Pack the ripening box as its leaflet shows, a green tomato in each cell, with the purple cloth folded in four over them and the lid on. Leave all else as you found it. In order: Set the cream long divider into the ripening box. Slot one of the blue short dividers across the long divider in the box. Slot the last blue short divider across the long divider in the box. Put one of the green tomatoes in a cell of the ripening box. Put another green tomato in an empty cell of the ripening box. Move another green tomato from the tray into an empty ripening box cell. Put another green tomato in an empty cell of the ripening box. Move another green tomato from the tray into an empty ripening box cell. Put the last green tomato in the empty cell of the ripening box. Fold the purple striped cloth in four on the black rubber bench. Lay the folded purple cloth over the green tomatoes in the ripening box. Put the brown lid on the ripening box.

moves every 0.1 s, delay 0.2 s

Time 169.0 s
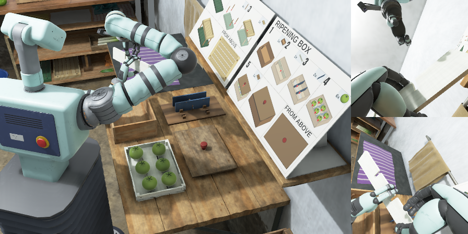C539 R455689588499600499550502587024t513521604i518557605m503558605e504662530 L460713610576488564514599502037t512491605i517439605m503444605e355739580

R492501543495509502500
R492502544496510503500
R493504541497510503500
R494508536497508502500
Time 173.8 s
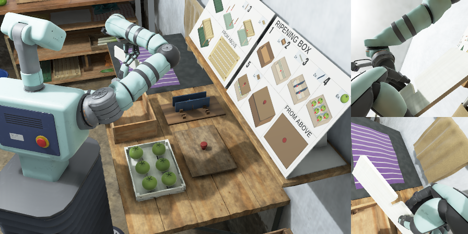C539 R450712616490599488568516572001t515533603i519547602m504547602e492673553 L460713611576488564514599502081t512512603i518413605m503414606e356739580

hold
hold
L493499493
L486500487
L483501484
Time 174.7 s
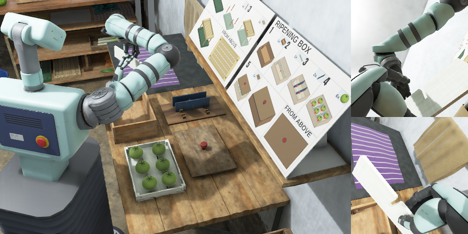C539 R450712616490599488568516572001t515533603i519547602m504547602e492673553 L452715604576488564514599502081t513507604i518413605m503413606e347744580

L463506522492494507500
L458503526489492510500
L456500529487490511500e461500502
L456499530487489511500e463496503
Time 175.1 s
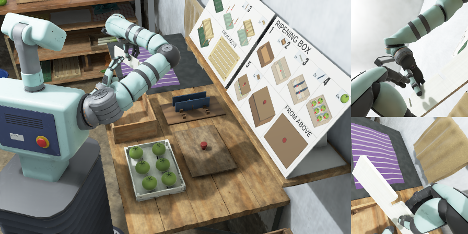C539 R450712616490599488568516572001t515533603i519547602m504547602e492673553 L438720612572500569506600494081t513508604i518413605m503413606e331747582

L456499530487489512500e466493504
L457500530487490512500e468491504
L457499530487490512500e470487505
L455499528486489511500e471485505
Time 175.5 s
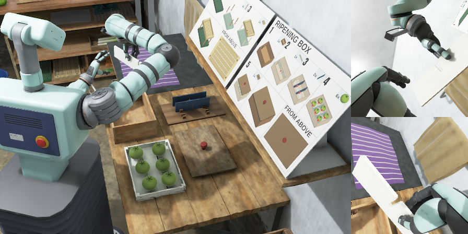C539 R449712616490599488568516572001t515533603i519547602m504547602e492673553 L418722626558527577490596474081t512508604i518413605m503413606e315744583

L453499524485490511500e470483505
L450498516484491511500e468482502
L448497508483491510500e467481499
L448497499482492508500e466480496
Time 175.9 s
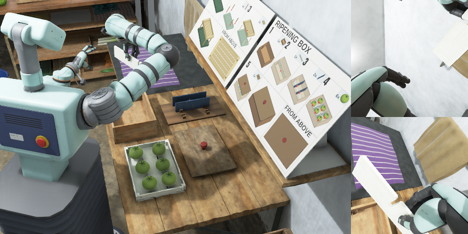C539 R449712616490599488568516572001t515533603i519547602m504547602e492673553 L397723638540552575479585452081t512508604i518413605m503413606e300736585

L448497491481494507500e465479493
L448496486481495506500e463476490
L449496484482495506500e463472487
L450496483482495506500e462466484
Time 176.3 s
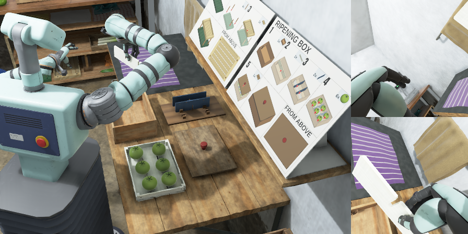C539 R449712616490599488568516572001t515533603i519547602m504547602e492673553 L373723637525575561476566429081t512508604i518413605m503413606e284726582

L450496482482494505500e462459480
L449497482482494505500
L449497483482495505500
L449496483481495505500
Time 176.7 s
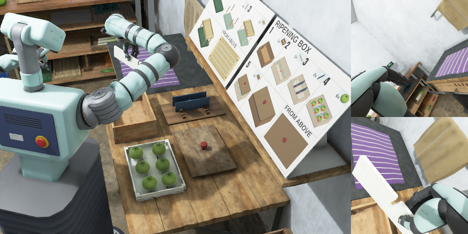C539 R449712616490599488568516572001t515533603i519547602m504547602e492673553 L351722629515590541476543413081t512508604i518413605m503413606e266709572

Re499500501 L449496483481494505500e477443458
L453496485483495504500e486460462
L459497486485496504500e491489473
L469497489489496503500
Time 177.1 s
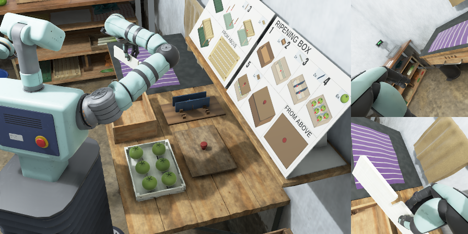C539 R449712616490599488568516572001t515533603i519547602m504547602e492673553 L328722621505599515480516403081t512508604i518413605m503413606e255687554

L479498493493497502500
L489499497496498501500
hold
hold
